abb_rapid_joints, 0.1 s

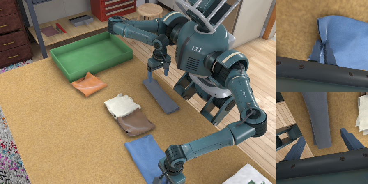R joints 97 23 -81 134 -77 94 21, 249 -49 129, 0 -1 -100, 100 0 0, 90. L joints 101 60 -116 79 -79 74 16, 503 419 15, 1 -4 -100, 0 -100 4, 10. Torso joints 278. Base. Camera 871 787 999, -37 -62 -69, -86 51 1
T_ROB_R: MoveAbsJ [97.1,23.3,-80.9,133.7,-77.0,94.3,21.5], vmax, fine, tool0;
T_ROB_R: g_MoveTo 89.9;
T_ROB_L: MoveAbsJ [101.0,60.4,-115.9,79.0,-79.0,74.2,15.6], vmax, fine, tool0;
T_ROB_L: g_MoveTo 10.1;
Set_torso [277.7];
Set_base [0.0,0.0,0.0];

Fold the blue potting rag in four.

T_ROB_R: MoveAbsJ [97.1,23.2,-80.9,133.6,-76.9,94.4,21.4], vmax, fine, tool0;
T_ROB_L: MoveAbsJ [100.7,60.2,-116.0,78.8,-78.8,74.2,15.6], vmax, fine, tool0;
T_ROB_L: g_MoveTo 8.5;
Set_base [0.0,0.1,0.0];
